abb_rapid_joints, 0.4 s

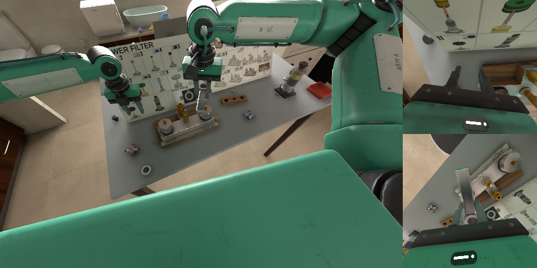R joints 104 36 -91 116 -77 92 -80, 485 -110 195, 0 -1 -100, 34 94 -1, 26. L joints 99 40 -101 106 94 -82 -119, 564 163 95, 1 -1 -100, -8 -100 1, 44. Torso joints 598. Base. Camera 123 -17 525, 52 -13 -85, -24 -97 0
T_ROB_R: MoveAbsJ [104.1,35.9,-90.9,115.6,-76.7,92.2,-80.2], vmax, fine, tool0;
T_ROB_R: g_MoveTo 25.6;
T_ROB_L: MoveAbsJ [98.5,39.8,-101.4,106.2,94.2,-81.9,-118.8], vmax, fine, tool0;
T_ROB_L: g_MoveTo 43.6;
Set_torso [598.5];
Set_base [0.0,0.0,0.0];

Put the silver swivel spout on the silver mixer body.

T_ROB_R: MoveAbsJ [101.2,27.1,-88.5,116.5,-78.0,92.0,-100.7], vmax, fine, tool0;
T_ROB_R: g_MoveTo 0.0;
T_ROB_L: MoveAbsJ [98.6,39.7,-101.4,106.2,94.3,-81.9,-118.8], vmax, fine, tool0;
